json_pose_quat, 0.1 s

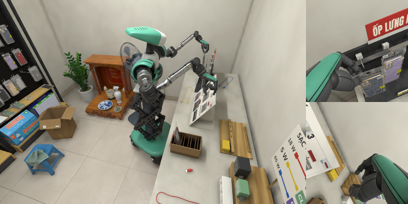R 496 -352 1217, 11 -45 -89, 98 20 1, 19, tips 15 23 124, 15 71 126, 6 43 74, -10 40 66, -21 39 59. L 497 552 1126, 9 -36 -93, -98 12 -14, 0, tips 15 -42 124, 24 -54 125, 6 -54 125, -10 -43 56, -22 -42 51. Base. Camera 348 -1222 1828, -20 75 -63, 97 22 -5
{"right": {"position": [0.496, -0.352, 1.217], "rotation": [0.190, 0.615, 0.751, -0.146], "gripper": 0.019, "thumb": [0.015, 0.023, 0.124], "index": [0.015, 0.071, 0.126], "middle": [0.006, 0.043, 0.074], "ring": [-0.010, 0.040, 0.066], "little": [-0.021, 0.039, 0.059]}, "left": {"position": [0.497, 0.552, 1.126], "rotation": [0.088, 0.643, -0.741, 0.168], "gripper": 0.000, "thumb": [0.015, -0.042, 0.124], "index": [0.024, -0.054, 0.125], "middle": [0.006, -0.054, 0.125], "ring": [-0.010, -0.043, 0.056], "little": [-0.022, -0.042, 0.051]}, "base": [0.000, 0.000, 0.000]}

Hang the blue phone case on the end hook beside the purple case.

{"right": {"position": [0.496, -0.353, 1.217], "middle": [0.006, 0.044, 0.074], "ring": [-0.010, 0.041, 0.065]}, "left": {"position": [0.510, 0.555, 1.120], "rotation": [0.084, 0.645, -0.741, 0.166], "thumb": [0.017, -0.054, 0.120], "index": [0.022, -0.047, 0.123], "middle": [0.005, -0.049, 0.122], "little": [-0.021, -0.042, 0.051]}}
